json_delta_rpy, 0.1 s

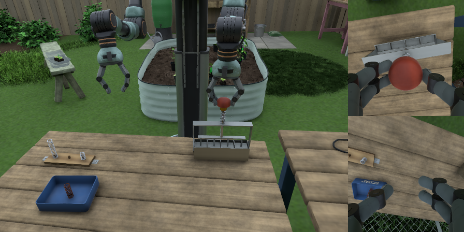R 586 -200 268, 24 12 -96, -39 92 2, 36, tips 0 -27 146, 12 26 146, -12 26 146. L 598 195 241, 0 0 -100, 15 99 0, 38, tips 0 28 145, 12 -27 146, -12 -27 146. Base. Camera 1347 177 618, -84 -18 -50, -18 98 -4

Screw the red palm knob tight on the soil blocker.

{"right": {"grip": 0.29}, "left": {"rotation": {"roll": 0.2, "pitch": -0.1, "yaw": -11.9}, "grip": 0.18, "thumb": {"thumb_x": 0.0, "thumb_y": 6.4, "thumb_z": 2.3}, "index": {"index_x": 0.0, "index_y": -5.7, "index_z": 1.7}, "middle": {"middle_x": 0.0, "middle_y": -5.6, "middle_z": 1.6}}}
